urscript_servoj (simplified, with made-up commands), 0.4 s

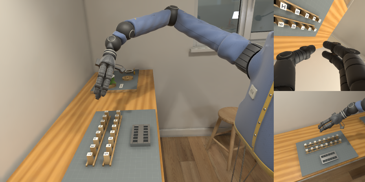R joints 124 49 -117 112 -25 26 64, 767 -43 243, 16 77 -62, -41 62 67, 18, tips 0 -22 176, 15 19 177, -15 19 177. Torso joints 489. Base. Camera 558 710 543, 7 -93 -37, -100 -5 -6
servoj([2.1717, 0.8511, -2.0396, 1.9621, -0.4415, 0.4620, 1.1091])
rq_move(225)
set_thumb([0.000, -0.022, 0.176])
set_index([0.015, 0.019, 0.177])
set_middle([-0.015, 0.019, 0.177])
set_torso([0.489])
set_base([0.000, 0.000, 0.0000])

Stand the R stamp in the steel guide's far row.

servoj([2.1195, 0.8289, -1.9863, 1.8870, -0.5866, 0.5288, 1.7833])
rq_move(218)
set_thumb([0.000, -0.023, 0.177])
set_index([0.015, 0.021, 0.178])
set_middle([-0.015, 0.021, 0.178])
set_base([0.000, 0.000, -0.0001])
